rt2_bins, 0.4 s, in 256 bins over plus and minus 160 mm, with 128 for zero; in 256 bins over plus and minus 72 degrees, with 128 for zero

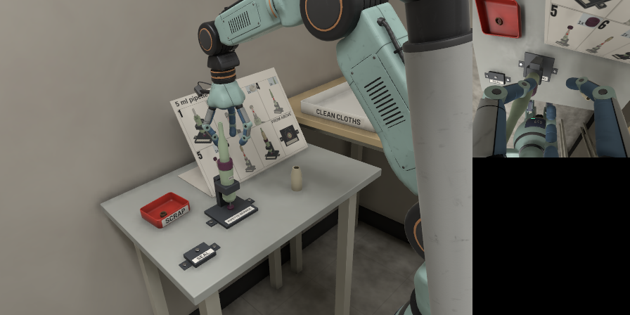R 511 -87 959, -1 0 -100, -44 -90 0, 56, tips 0 -36 147, 31 18 147, -31 18 147. Base. Camera -106 541 1351, 62 -64 -46, -75 -65 -10

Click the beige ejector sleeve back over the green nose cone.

0 91 71 109 128 127 135 154 128 128 128 128 128 128 128 128 128 128 128 128
